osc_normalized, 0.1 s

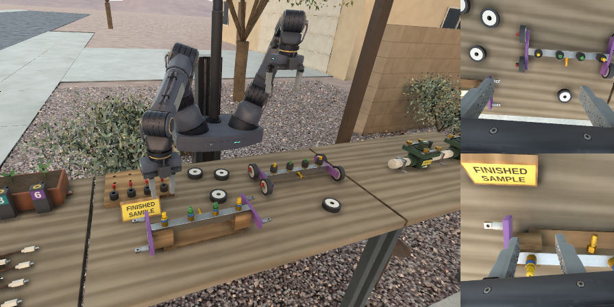R 584 -356 144, 0 0 -100, -14 99 0, 46. L 429 113 408, 0 0 -100, 0 100 0, 110. Base. Camera 1260 -419 641, -82 34 -47, 35 93 6

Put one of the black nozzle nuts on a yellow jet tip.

[-0.138, 0.017, -0.019, -0.002, 0.006, 0.073, 0.17, 0.000, 0.000, 0.000, 0.000, 0.000, 0.000, -1.00, 0.000, 0.000, 0.000]
